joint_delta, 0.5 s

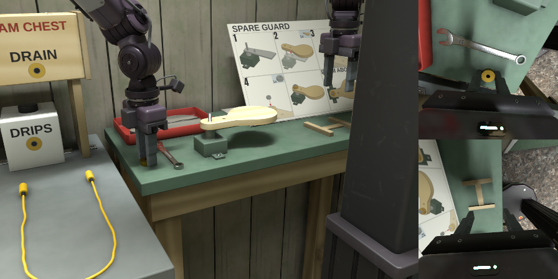R joints 82 65 -121 115 -56 -18 -136, 341 -283 128, 0 0 -100, -100 -3 0, 64. L joints 62 43 -114 93 -47 -23 59, 358 209 14, 0 1 -100, -97 -23 0, 29. Torso joints 947. Base. Camera -378 377 330, 86 -37 -35, -40 -92 -2

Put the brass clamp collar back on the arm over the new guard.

R501501500501499500500500 L584558535639378501592472 B500500500
